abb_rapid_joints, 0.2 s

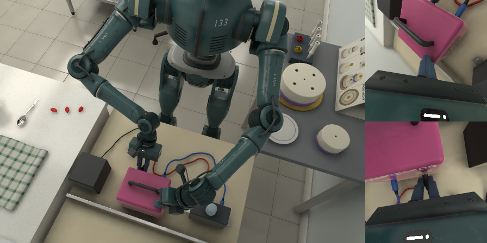R joints 64 30 -89 99 -144 74 78, 518 -93 53, 50 -1 -86, -2 -100 0, 13. L joints 72 11 -71 45 -84 62 -144, 639 10 130, 15 -59 -79, -18 78 -61, 0. Torso joints 478. Base. Camera 828 100 1071, -47 -9 -88, -26 96 4
T_ROB_R: MoveAbsJ [64.4,29.5,-89.3,98.8,-143.6,74.0,78.3], vmax, fine, tool0;
T_ROB_R: g_MoveTo 13.4;
T_ROB_L: MoveAbsJ [72.0,11.2,-71.4,44.5,-84.0,62.4,-143.7], vmax, fine, tool0;
T_ROB_L: g_MoveTo 0.0;
Set_torso [477.8];
Set_base [0.0,0.0,0.0];

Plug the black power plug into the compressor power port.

T_ROB_R: MoveAbsJ [64.6,28.8,-89.1,95.8,-143.6,72.2,77.0], vmax, fine, tool0;
T_ROB_R: g_MoveTo 0.3;
T_ROB_L: MoveAbsJ [71.7,9.9,-71.6,42.0,-84.0,62.6,-144.9], vmax, fine, tool0;
T_ROB_L: g_MoveTo 0.1;
Set_base [0.2,0.0,0.0];
